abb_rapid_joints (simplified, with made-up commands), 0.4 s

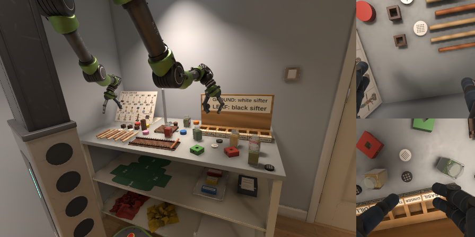R joints -9 27 68 -40 -95 -92, 631 -205 206, 0 0 -100, -13 99 0, 47, tips 0 -32 145, 12 31 147, -12 31 147. L joints 41 32 52 -27 -114 -46, 442 593 169, 0 0 -100, -100 0 0, 126, tips 0 75 145, 12 -74 147, -12 -74 147. Torso joints 837. Base. Camera -217 -637 478, 73 61 -31, 62 -78 -6
T_ROB_R: MoveAbsJ [-9.2,26.7,67.9,-40.2,-94.6,-91.6], v10, fine, tool0;
T_ROB_R: g_MoveTo 46.6;
T_ROB_R: Set_thumb [0.0,-32.4,145.2];
T_ROB_R: Set_index [11.5,31.3,146.7];
T_ROB_R: Set_middle [-11.5,31.3,146.7];
T_ROB_L: MoveAbsJ [40.9,32.3,52.4,-27.4,-114.4,-45.7], v10, fine, tool0;
T_ROB_L: g_MoveTo 126.1;
T_ROB_L: Set_thumb [0.0,75.2,145.4];
T_ROB_L: Set_index [11.5,-74.1,146.5];
T_ROB_L: Set_middle [-11.5,-74.1,146.5];
Set_torso [837.3];
Set_base [0.0,0.0,0.0];

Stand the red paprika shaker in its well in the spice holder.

T_ROB_R: MoveAbsJ [-9.0,26.6,67.2,-40.2,-93.9,-91.3], v60, fine, tool0;
T_ROB_R: g_MoveTo 46.4;
T_ROB_R: Set_thumb [0.0,-32.4,145.1];
T_ROB_R: Set_index [11.5,31.1,146.3];
T_ROB_R: Set_middle [-11.5,31.1,146.3];
T_ROB_L: MoveAbsJ [40.8,32.1,51.9,-27.3,-113.9,-45.3], v60, fine, tool0;
Set_torso [818.2];
Set_base [0.3,0.7,0.0];
